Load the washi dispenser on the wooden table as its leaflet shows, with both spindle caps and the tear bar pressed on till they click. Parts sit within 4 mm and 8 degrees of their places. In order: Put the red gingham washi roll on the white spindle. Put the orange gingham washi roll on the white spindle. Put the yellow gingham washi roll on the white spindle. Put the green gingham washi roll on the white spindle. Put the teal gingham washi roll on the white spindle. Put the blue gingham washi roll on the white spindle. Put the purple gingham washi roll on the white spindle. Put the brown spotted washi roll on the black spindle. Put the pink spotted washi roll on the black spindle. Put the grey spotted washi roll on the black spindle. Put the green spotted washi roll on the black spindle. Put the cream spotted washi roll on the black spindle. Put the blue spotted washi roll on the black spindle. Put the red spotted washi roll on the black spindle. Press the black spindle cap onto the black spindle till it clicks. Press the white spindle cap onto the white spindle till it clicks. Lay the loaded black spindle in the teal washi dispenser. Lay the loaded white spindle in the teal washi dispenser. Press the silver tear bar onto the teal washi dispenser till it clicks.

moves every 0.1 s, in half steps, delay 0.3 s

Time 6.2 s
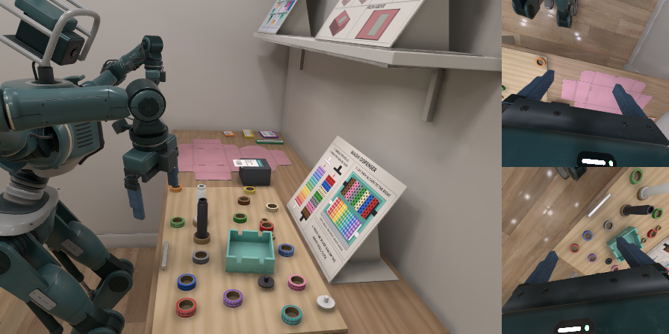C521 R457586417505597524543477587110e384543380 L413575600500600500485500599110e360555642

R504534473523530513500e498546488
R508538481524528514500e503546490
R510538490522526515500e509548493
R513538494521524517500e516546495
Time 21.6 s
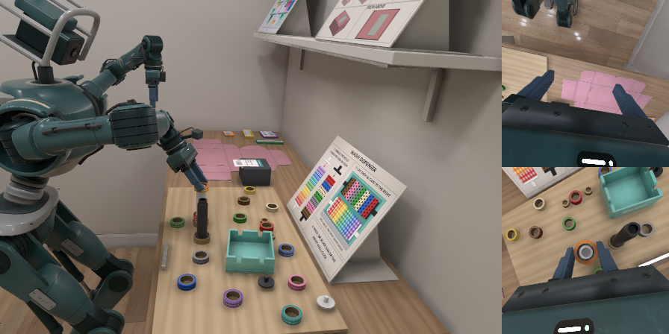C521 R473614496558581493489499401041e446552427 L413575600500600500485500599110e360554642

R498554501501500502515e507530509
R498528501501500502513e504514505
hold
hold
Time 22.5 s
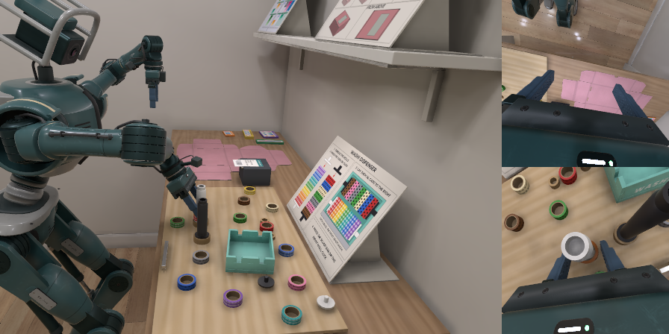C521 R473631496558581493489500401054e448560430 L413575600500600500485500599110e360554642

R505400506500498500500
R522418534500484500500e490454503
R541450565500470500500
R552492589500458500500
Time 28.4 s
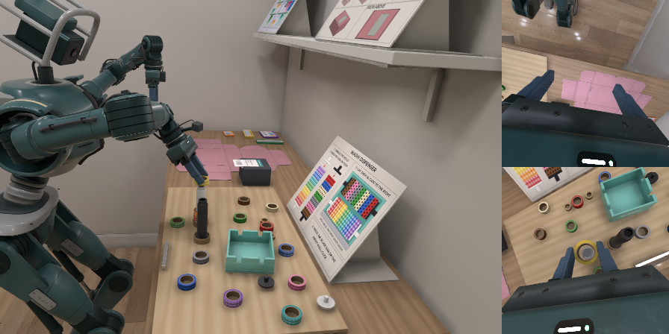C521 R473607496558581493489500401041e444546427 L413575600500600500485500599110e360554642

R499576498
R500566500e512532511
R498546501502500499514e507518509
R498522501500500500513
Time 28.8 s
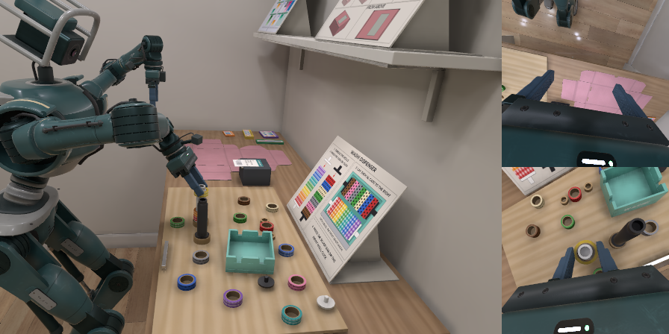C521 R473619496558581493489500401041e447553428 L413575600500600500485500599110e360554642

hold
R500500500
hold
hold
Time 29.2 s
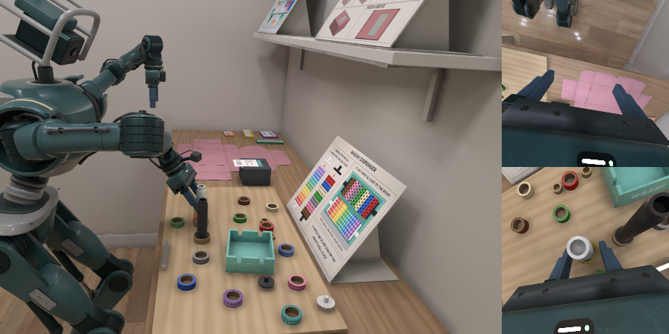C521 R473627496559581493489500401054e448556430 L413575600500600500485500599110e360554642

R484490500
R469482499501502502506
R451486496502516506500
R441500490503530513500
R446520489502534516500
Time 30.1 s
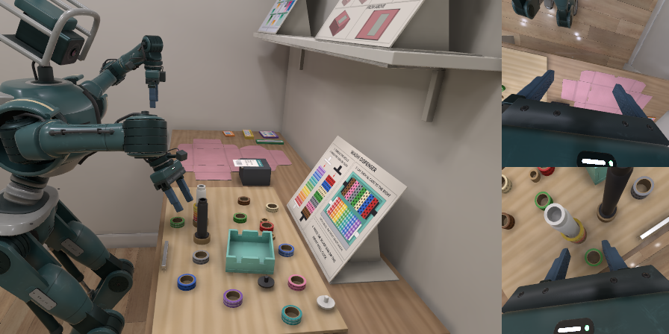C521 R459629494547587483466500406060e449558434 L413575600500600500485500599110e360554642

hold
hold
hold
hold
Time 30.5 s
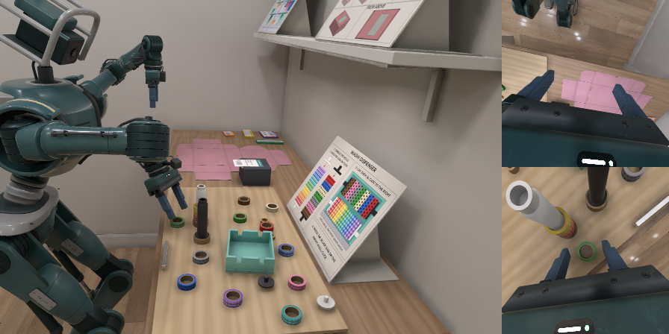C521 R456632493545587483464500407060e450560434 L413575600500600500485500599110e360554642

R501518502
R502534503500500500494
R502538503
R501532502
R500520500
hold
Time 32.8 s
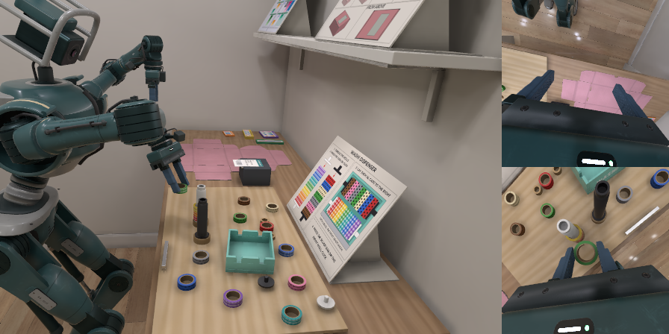C521 R460607494545588483464500407041e445546430 L413575600500600500485500599110e360554642

R521518504
hold
hold
hold
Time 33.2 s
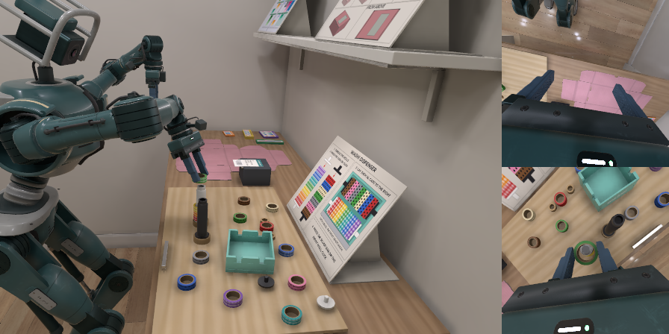C521 R473605496545588482464500407041e446548431 L413575600500600500485500599110e360554642

hold
R499512498
R499522498
R499532498
R500540500
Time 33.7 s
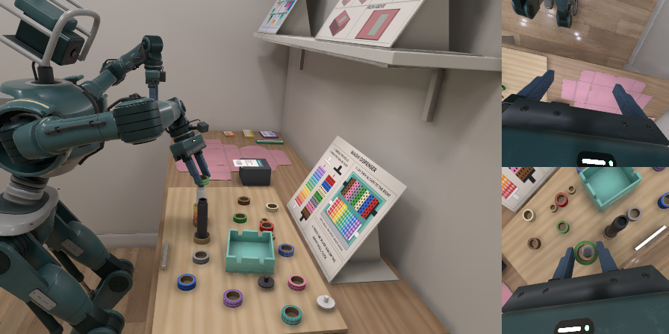C521 R473606496545588483464500407041e446548431 L413575600500600500485500599110e360554642

R500554500e508520507
R498562501e508524504
R497554500e507524505
R499538498500500500514
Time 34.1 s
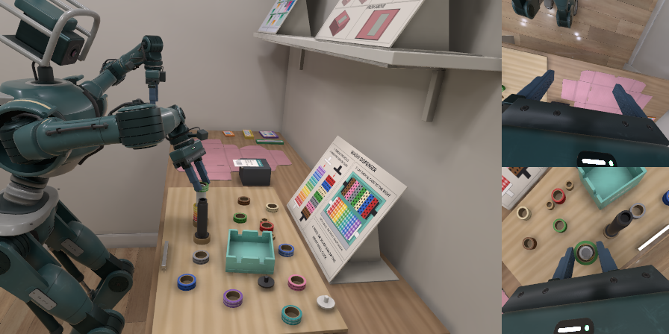C521 R473613496545588482464500407041e448552432 L413575600500600500485500599110e360554642

R500518500500498500513
R500506500
R500500500500500500500
R500500500
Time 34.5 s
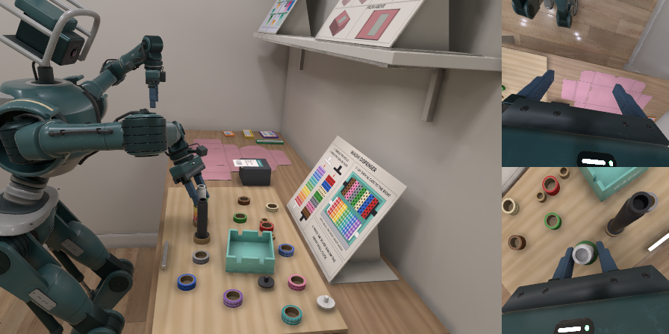C521 R473624496545587482464500407048e449556433 L413575600500600500485500599110e360554642

hold
hold
R500474500
R503446498500500500506
R510418484
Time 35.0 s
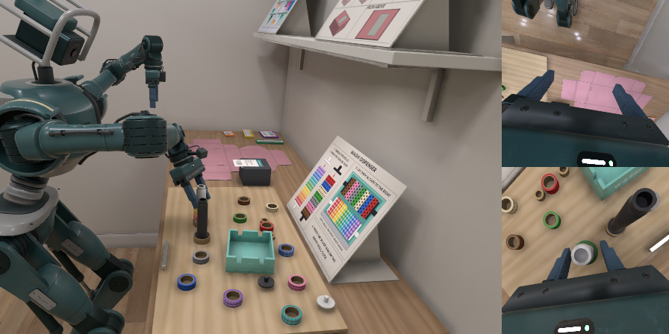C521 R473624496545587483464500407054e449556433 L413575600500600500485500599110e360554642

R522406467
R541430439499500498500
R557468414e466494425
R564504401499500496500e463510422
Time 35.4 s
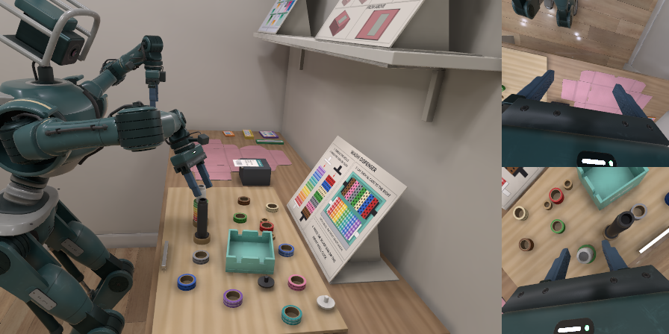C521 R475608492545587483464500407060e445549427 L413575600500600500485500599110e360554642

R564526401
R563536402499500496500
R564538401498500494500
R564536401
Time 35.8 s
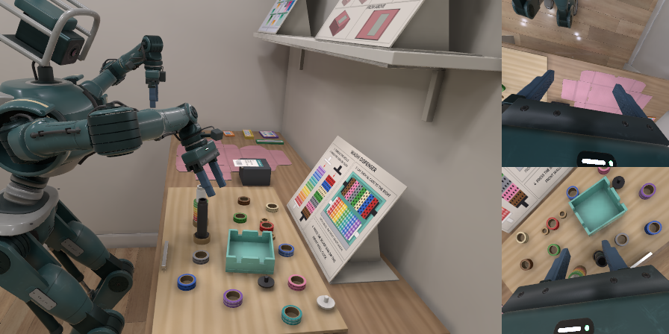C521 R488606472547586482464500407060e438551411 L413575600500600500485500599110e360554642

R564536403499500496500e473524463
R564536403498500494500e475520469
R564536403498500494500e481522477
R564536401498500494500e486522483
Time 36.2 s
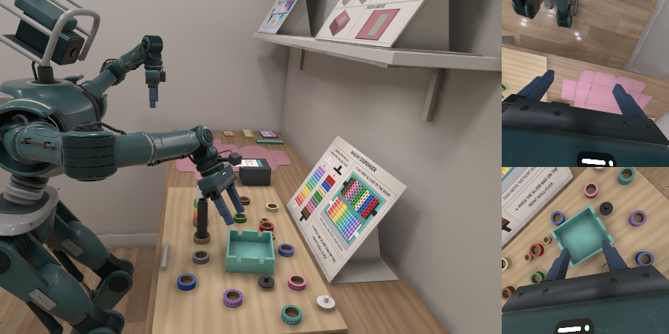C521 R502615450550585481464500407060e431558400 L413575600500600500485500599110e360554642

R564536401498500494500e491518489
R564536403
R564536403499500496500
R562534407499500496500
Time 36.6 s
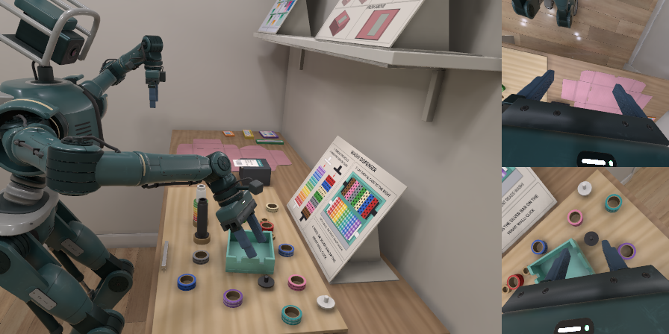C521 R516623428553583480464500407060e428562396 L413576600500600500485500599110e360554642

R557530417499500496500
R543522438
R527514460
R515504483
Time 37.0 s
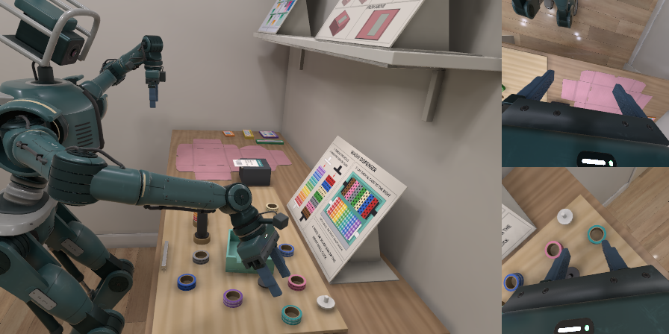C521 R529630408554581479464500407060e429567398 L413575600500600500485500599110e360554642

hold
R502500503
hold
hold
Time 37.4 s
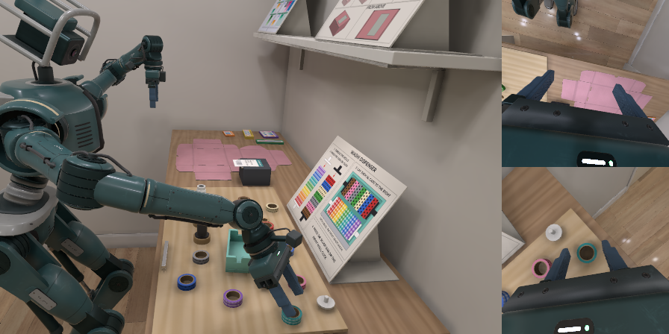C521 R532632402555581479464500407060e431569399 L413575600500600500485500599110e360554642

hold
R498516501
R498532501500500500494
R500538500
R500534500
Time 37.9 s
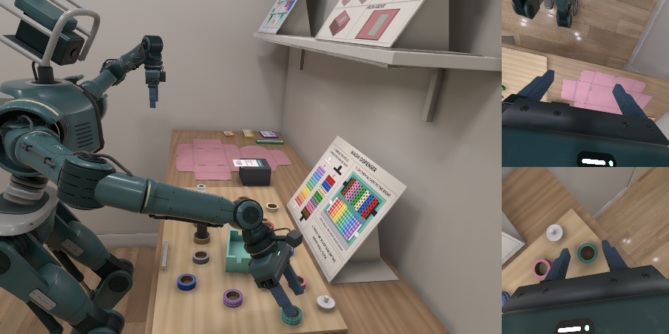C521 R532633402555581479464500407060e431569399 L413575600500600500485500599110e360554642

R500520500500500500504
hold
hold
R500498500500500500479
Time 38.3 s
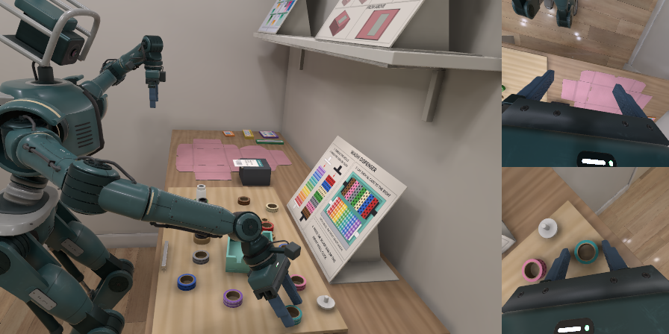C521 R533640402555581479464500407060e432572400 L413575600500600500485500599110e360554642

hold
R500500500
hold
hold
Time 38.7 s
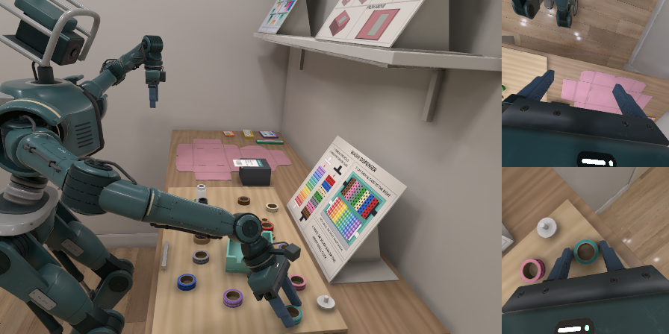C521 R533640402555581479464500407044e432572401 L413575600500600500485500599110e360554642

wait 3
R486488521e494482492
R469472545
R453452570500498500500
R444442588500494500500
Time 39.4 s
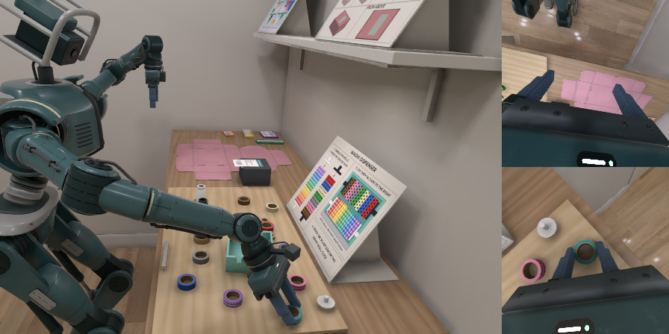C521 R532640403555581479464500407042e432571400 L413575600500600500485500599110e360554642

R439438594501492502500
R438436595501492502500
R439436597501492502500e492470496
R439436597500490500500
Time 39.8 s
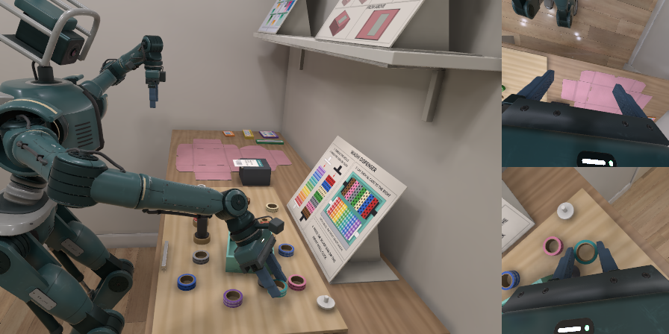C521 R522629419556580480467500406042e427565395 L413575600500600500485500599110e360554642

R437438598498490501500
R439436600500490503500
R439436600500490503500e519466523
R437436601501488502500e521462529
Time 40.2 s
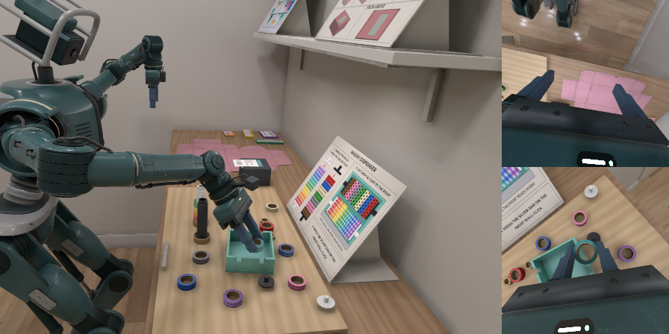C521 R509615440558580484473500404042e426559395 L413575600500600500485500599110e360554642

R437438601500490500500e525458539
R436444602498490501500e530458548
R434464603500490503500e536462561
R432490605501492502500e539468571
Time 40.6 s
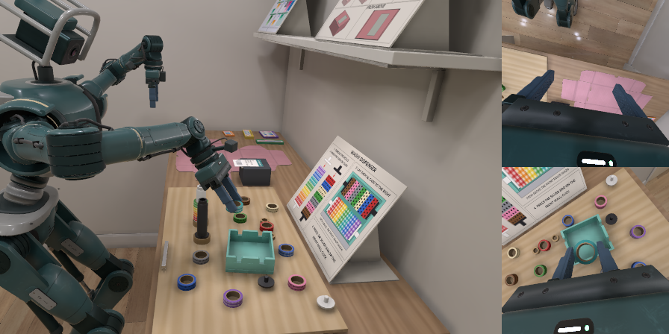C521 R495601461558581489481501402042e431551402 L413575600500600500485500599110e360554642

R436524599500494500500
R444546588500494500500
R460548562
R475536536
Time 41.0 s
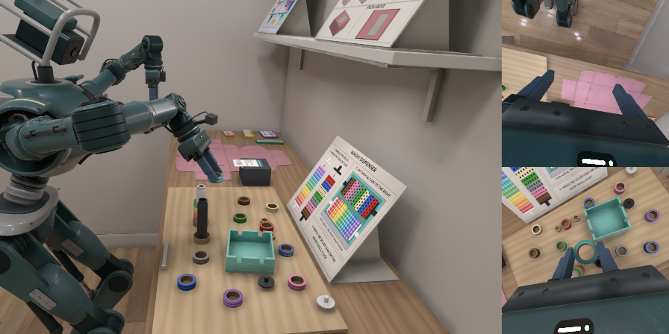C521 R481596484559581492487500401042e439545416 L413575600500600500485500599110e360554642

R488520514
R497506505
hold
hold
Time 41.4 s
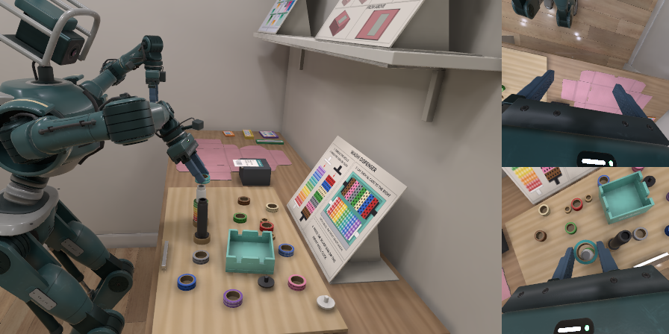C521 R473605496559581494489500401042e444547426 L413575600500600500485500599110e360554642

hold
R502514499
R500530497
R499544498
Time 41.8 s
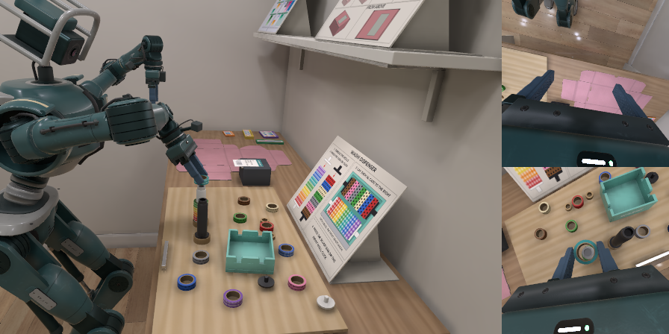C521 R473605496559581494489500401042e444547426 L413575600500600500485500599110e360554642

R498550501
R498550501e508518507
R499544498500500500515
R500526500500500500512
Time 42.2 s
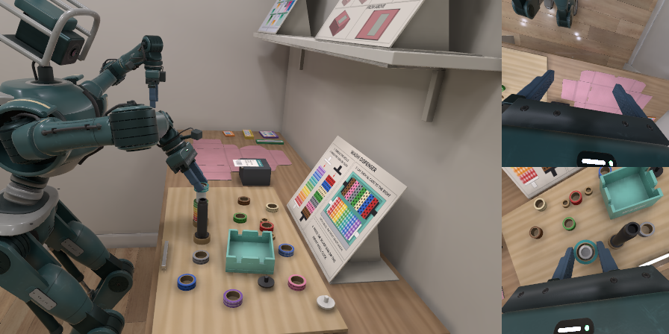C521 R473613496559581494489500401042e446552427 L413575600500600500485500599110e360554642

R500510500
hold
hold
hold
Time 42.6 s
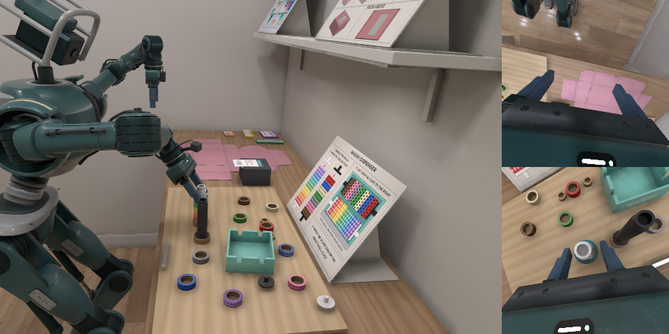C521 R473620496559581494489500401054e447554428 L413575600500600500485500599110e360554642

R506476498
R515456493500500500506
R545452477500500503500
R579462461501500504500
R598476450501500504500
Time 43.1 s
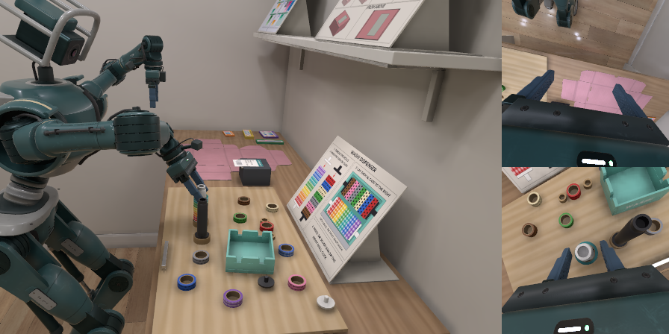C521 R475615495559581494489500401054e446552426 L413575600500600500485500599110e360554642

R603488449501500504500e485502468
R603496449502500506500
R604500448502500506500
R601518448499500506500
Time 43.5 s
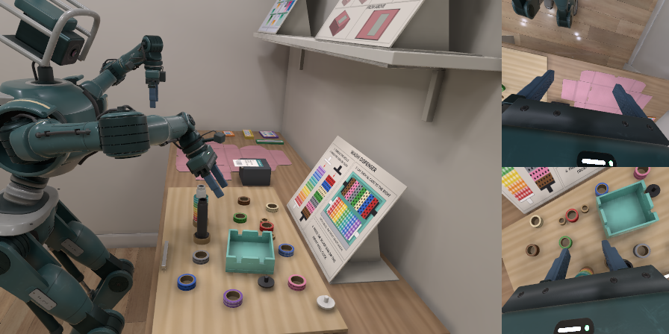C521 R494609485555583494489500401060e442552418 L413575600500600500485500599110e360554642

R601532450499500506500
R594550454499500506500
R584564458501500504500
R575574463
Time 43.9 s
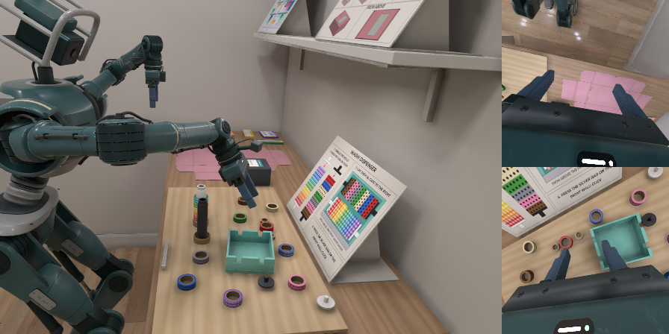C521 R516612474551586494489500401060e443556418 L413575600500600500485500599110e360554642

R563574470501500502500
R542558479
R526540487e509516521
R512520496e503504510
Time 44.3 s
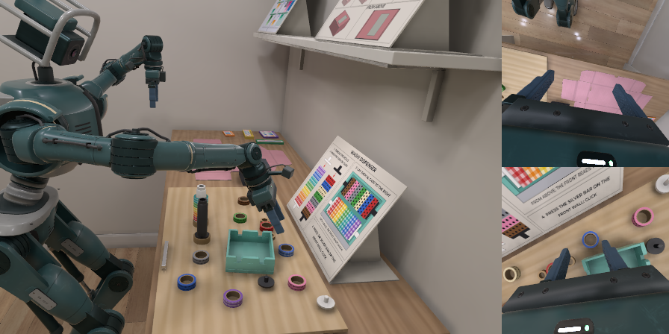C521 R532627465548588495489500401060e447566424 L413575600500600500485500599110e360554642

hold
hold
hold
hold
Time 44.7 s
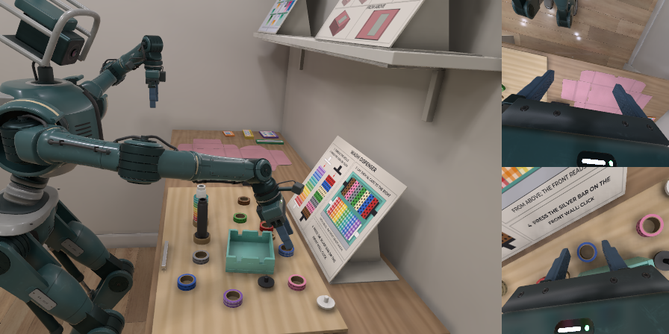C521 R536632463548588495489500401060e448568426 L413575600500600500485500599110e360554642

R498518501
R498534501500500500494
R498540501
R500532500
R500518500
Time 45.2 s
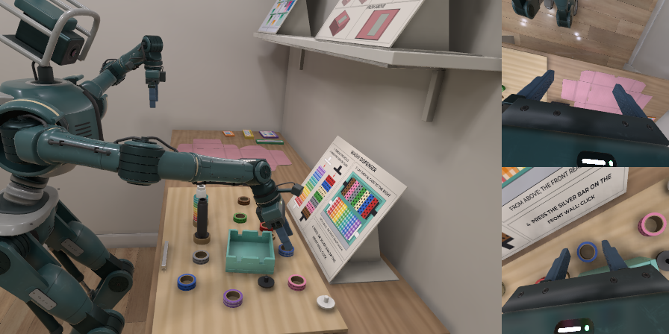C521 R536636464548588495489500401055e448570427 L413575600500600500485500599110e360554642

hold
R500500500
R500500500500500500479
hold
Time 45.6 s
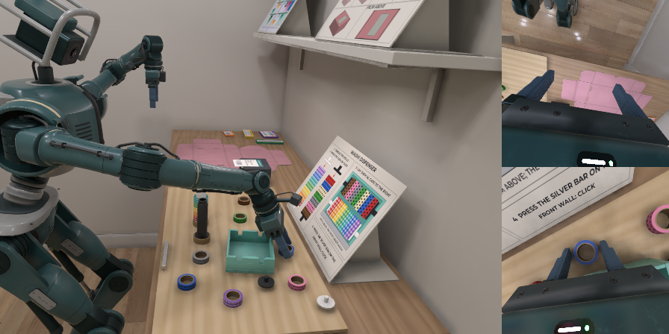C521 R536640464548587495489500401054e448572428 L413575600500600500485500599110e360554642

hold
hold
hold
hold
hold
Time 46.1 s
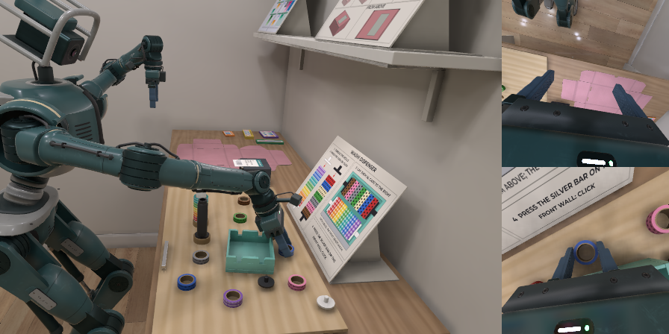C521 R536640464548588495489500401041e448572428 L413575600500600500485500599110e360554642

hold
R500474500
R498446501
R491414505
R476400511
R444416529
R414444546
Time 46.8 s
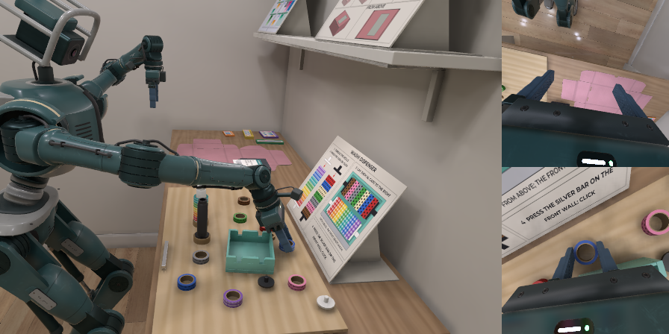C521 R535632464548587495489500401041e447567425 L413575600500600500485500599110e360554642

R397460551498500501500
R391466553e485466481
R391470556e489464493
R393472555
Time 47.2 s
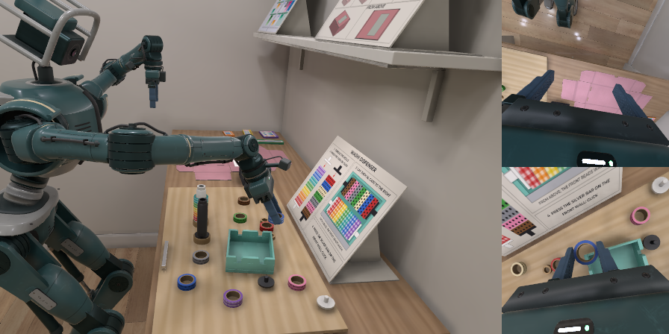C521 R522616471549587495489500401041e444558419 L413575600500600500485500599110e360554642

R393472555
R393472555
R397474554
R406482549e506474531
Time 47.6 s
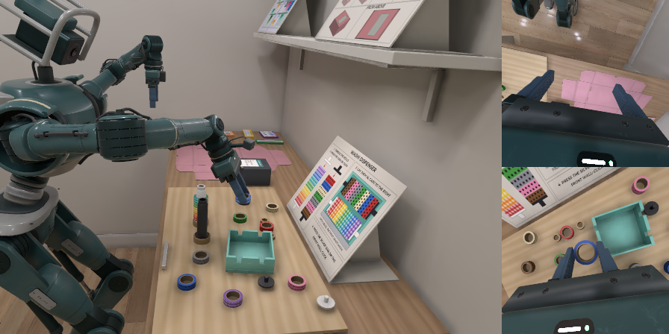C521 R498609483549587495489500401041e442551418 L413575600500600500485500599110e360554642

R427496537e507480528
R453508524
R479510512
R494506505
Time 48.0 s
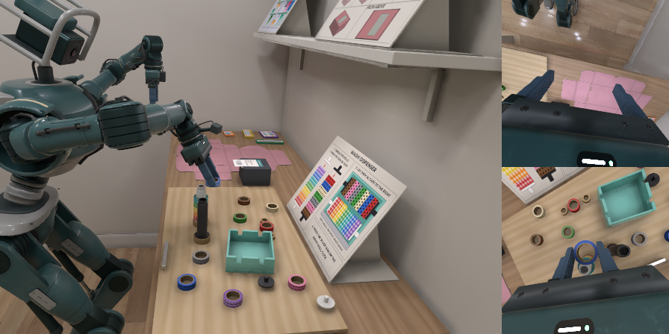C521 R478604494549587495489500401041e443546423 L413575600500600500485500599110e360554642

hold
R500500500
hold
hold
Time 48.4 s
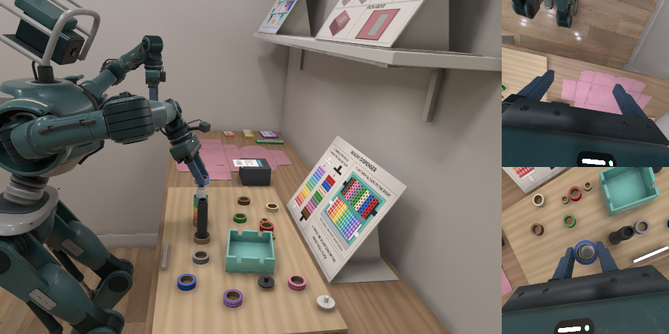C521 R473605496548587495489500401041e444546425 L413575600500600500485500599110e360554642

R500512500
R497524500
R497534500
R500538500
R500536500
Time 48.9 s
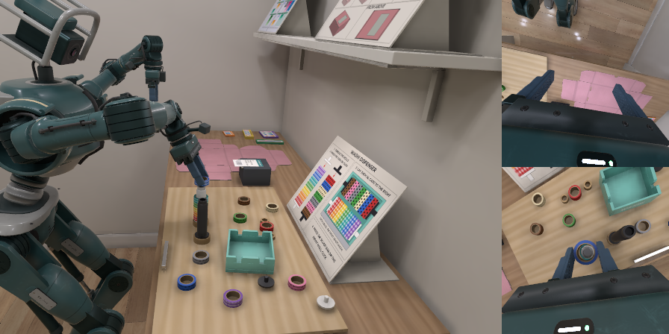C521 R473608496548587495489500401041e444547425 L413575600500600500485500599110e360554642

R500532500501500502514
R500520500500500500513
hold
hold
